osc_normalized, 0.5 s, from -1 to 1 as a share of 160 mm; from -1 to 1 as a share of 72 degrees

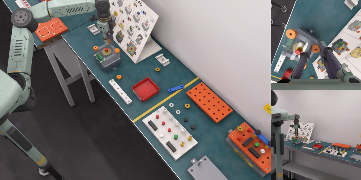R 771 -46 119, 0 0 -100, 96 26 0, 27. Base. Camera 44 -779 1144, 44 34 -83, 58 -81 -3

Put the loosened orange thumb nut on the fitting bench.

[-0.002, -0.003, 0.004, 0.000, -0.001, -0.304, 0.47, 0.000, 0.000, 0.000]
